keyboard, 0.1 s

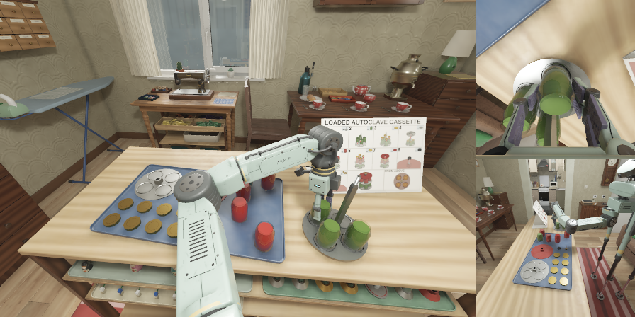R 273 490 417, 16 98 -13, 64 0 77, 57. Base. Camera 558, 0 57 82, 100 0 0

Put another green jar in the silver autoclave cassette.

> z11
